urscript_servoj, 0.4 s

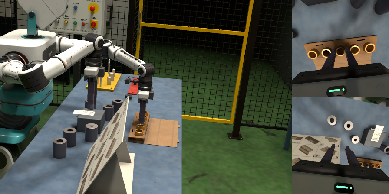R joints 106 55 -81 113 -73 106 -119, 393 -240 217, 0 0 -100, 0 100 0, 47. L joints 92 0 -102 45 100 -83 44, 588 30 45, 0 0 -100, 0 100 0, 39. Torso joints 365. Base. Camera 672 -1756 825, -4 94 -34, 99 7 8
servoj([1.8534, 0.9547, -1.4216, 1.9660, -1.2655, 1.8464, -2.0789]) # right
rq_move(161) # right
servoj([1.6076, 0.0014, -1.7849, 0.7792, 1.7534, -1.4495, 0.7630]) # left
rq_move(177) # left
set_torso([0.365])
set_base([0.000, 0.000, 0.0000])

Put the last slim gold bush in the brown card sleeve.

rq_move(241) # right
servoj([1.6090, 0.0027, -1.7873, 0.7874, 1.7485, -1.4460, 0.7698]) # left
rq_move(147) # left
